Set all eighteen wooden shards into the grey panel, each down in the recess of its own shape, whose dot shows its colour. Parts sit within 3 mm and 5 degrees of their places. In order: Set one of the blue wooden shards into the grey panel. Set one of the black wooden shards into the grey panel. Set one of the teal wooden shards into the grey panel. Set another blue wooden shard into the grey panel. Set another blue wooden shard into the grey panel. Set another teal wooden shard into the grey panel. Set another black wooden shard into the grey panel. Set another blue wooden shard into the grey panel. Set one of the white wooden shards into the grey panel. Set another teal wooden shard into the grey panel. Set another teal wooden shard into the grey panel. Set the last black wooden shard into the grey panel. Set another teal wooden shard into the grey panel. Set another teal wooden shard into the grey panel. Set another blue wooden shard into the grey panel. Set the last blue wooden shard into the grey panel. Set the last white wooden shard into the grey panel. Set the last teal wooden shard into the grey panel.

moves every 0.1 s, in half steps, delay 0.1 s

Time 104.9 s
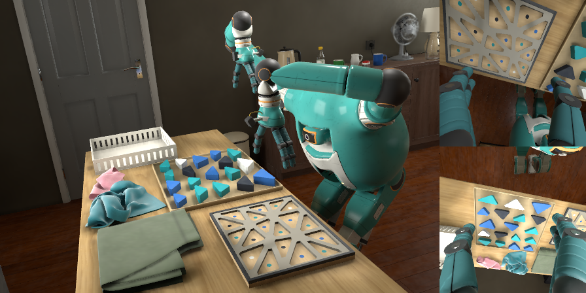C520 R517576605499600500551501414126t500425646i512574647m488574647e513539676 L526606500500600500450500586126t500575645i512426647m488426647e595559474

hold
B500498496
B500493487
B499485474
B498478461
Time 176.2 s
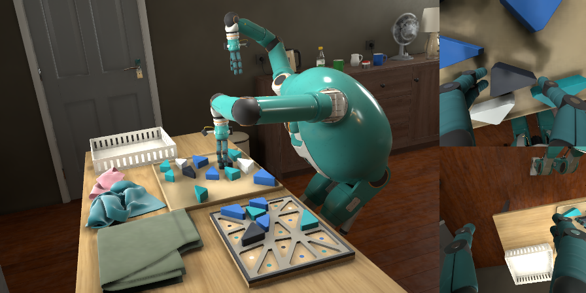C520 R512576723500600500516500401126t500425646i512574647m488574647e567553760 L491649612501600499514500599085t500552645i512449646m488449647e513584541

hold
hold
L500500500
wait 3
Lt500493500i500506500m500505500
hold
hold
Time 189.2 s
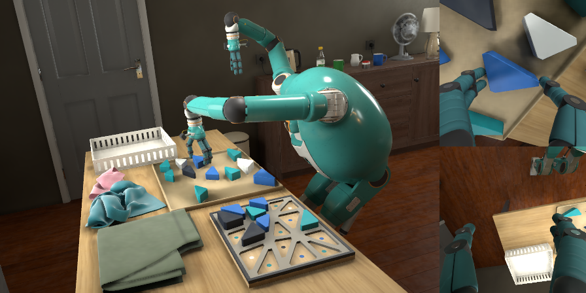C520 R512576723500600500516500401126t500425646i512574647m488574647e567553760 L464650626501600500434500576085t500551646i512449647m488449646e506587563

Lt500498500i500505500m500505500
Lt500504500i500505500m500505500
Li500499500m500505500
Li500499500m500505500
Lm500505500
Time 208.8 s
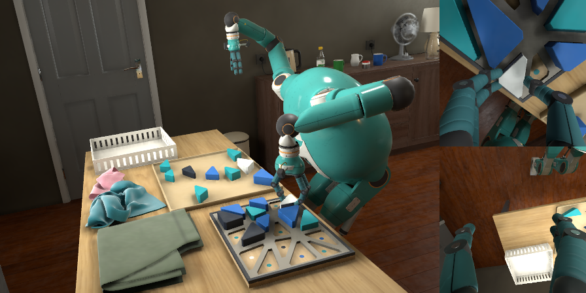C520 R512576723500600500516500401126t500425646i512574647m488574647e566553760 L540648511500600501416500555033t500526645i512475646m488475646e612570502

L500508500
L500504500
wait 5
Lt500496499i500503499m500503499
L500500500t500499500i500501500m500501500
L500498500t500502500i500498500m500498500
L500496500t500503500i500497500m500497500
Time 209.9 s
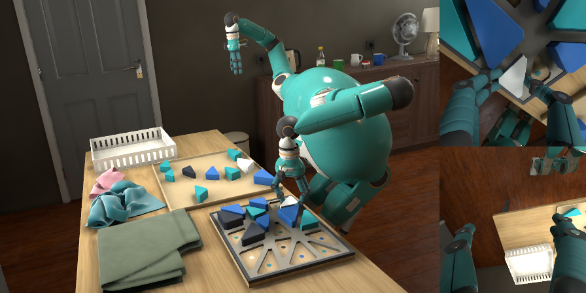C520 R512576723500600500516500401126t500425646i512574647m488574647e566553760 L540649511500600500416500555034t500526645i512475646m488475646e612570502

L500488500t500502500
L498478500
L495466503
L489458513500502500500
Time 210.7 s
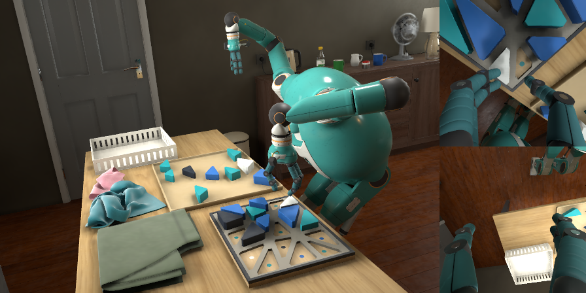C520 R512575723500600500516500401126t500425646i512574647m488574647e566553760 L532640519500600500419500559040t500529645i512472646m488472646e600570498

L428502593500514500500
L431500597500512502500
L434500602502514501500e378514506
L438500603502514500500e375510519
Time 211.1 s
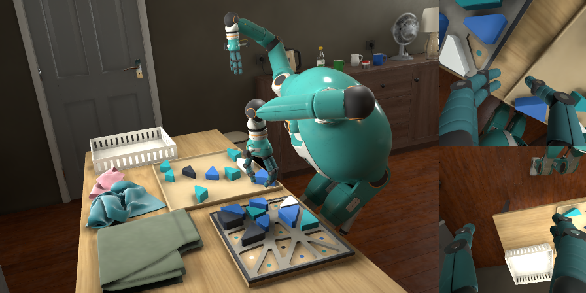C520 R512575723500600500516500401126t500425646i512574647m488574647e566553760 L516640540500600500426500567040t500529645i512472646m488472646e573574497

L443498604500514500500e378506531
L445500608500514502500e381508543
L452502608500514502500e389506551
L458502607502514500500
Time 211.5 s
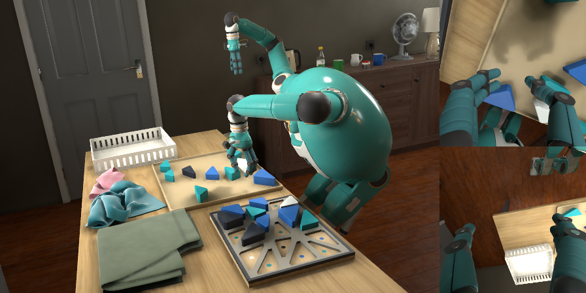C520 R512576723500600500516501401126t500425646i512574647m488574647e566553760 L504640563500600500433500575040t500529645i512472646m488472646e547575506

L465504597502512500500
L475506576500508502500
L485506549500506502500
L493504524
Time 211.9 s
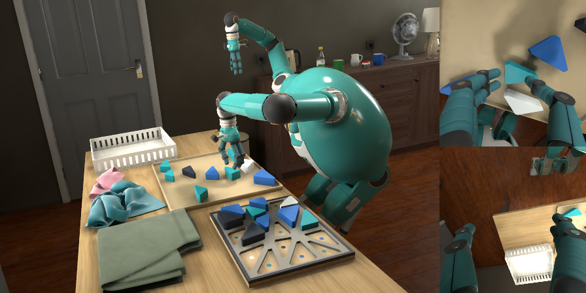C520 R512576723500600500516500401126t500425646i512574647m488574647e566553760 L497641582500600500440501580040t500529645i512472646m488472646e531577517

L497504507
hold
hold
hold
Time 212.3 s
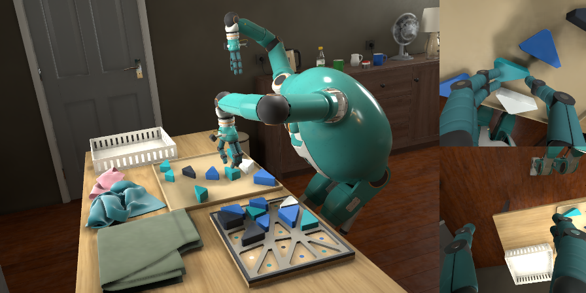C520 R512576723500600500516500401126t500425646i512574647m488574647e566553760 L496642584500600500440500580040t500529645i512472646m488472646e530577517

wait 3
L500502500t500509500i500491500m500492500
Lt500517500i500483500m500483500
L500504500t500518500i500481500m500482500
hold
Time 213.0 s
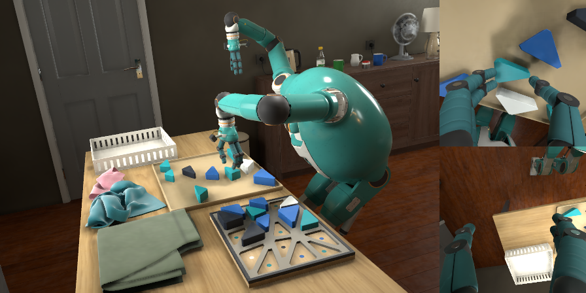C520 R512576723500600500516500401126t500425646i512574647m488574647e566553760 L496642584500600500440500580067t500543646i512459647m488459647e531578517

L500504500
Lm500497500
L502504500
hold
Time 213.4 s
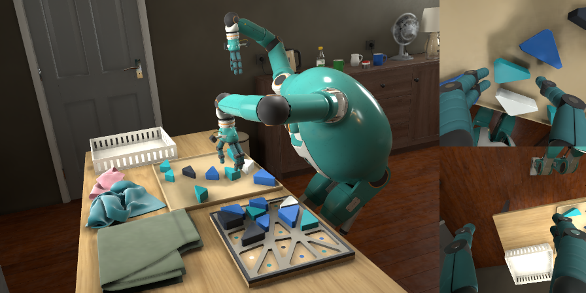C520 R512576723500600500516500401126t500425646i512574647m488574647e566553760 L497643584500600500440500580079t500548646i512452646m488453647e531578517

L500504498
hold
L500504500
hold
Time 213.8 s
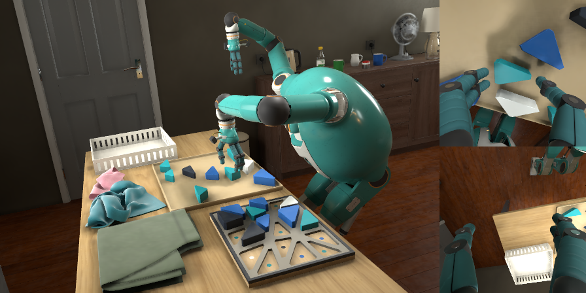C520 R512576723500600500516500401126t500425646i512574647m488574647e566553760 L497644584500600500440500580079t500548646i512452646m488452647e531578517

L500504500
L500506500
L500514500
L500524500
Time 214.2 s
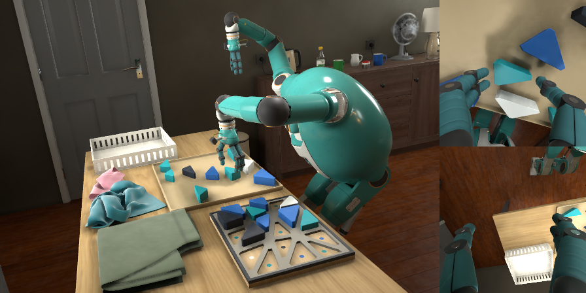C520 R512576723500600500516500401126t500425646i512574647m488574647e566553760 L497645584500600500440500580079t500548646i512452646m488452647e530579517

L500524500
L500520500
L500512500
hold
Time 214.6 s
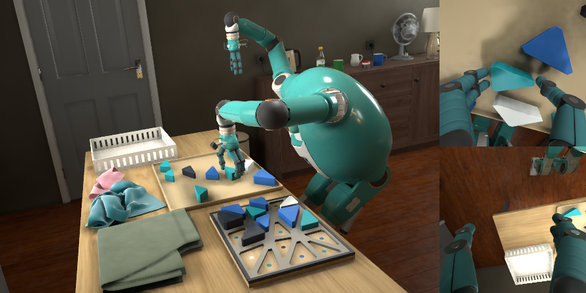C520 R512576723500600500516500401126t500425646i512574647m488574647e566553760 L497650584500600500440500580079t500548646i512452646m488452647e530581517

L500500500
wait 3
L500500500
hold
hold
Lt500494500i500505500m500505500
hold
Lt500495500i500505500m500505500
Lt500496500i500505500m500505500
Lt500496500i500505500m500505500
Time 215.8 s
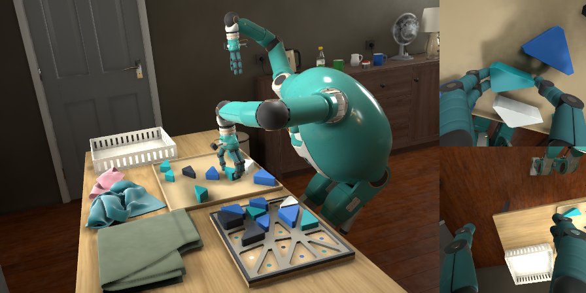C520 R512576723500600500516500401126t500425646i512574647m488574647e566553760 L497650584500600500440500580068t500543646i512458647m488458647e530581517

Lt500501500i500501500m500501500
Lt500497500i500502500m500502500
Lt500493500i500505500m500504500
Lt500490499i500506500m500506500
Li500506500
L500496500t500490498i500508499m500508499
L500488500t500491499e502484501
L500474500e504478501
L500460500
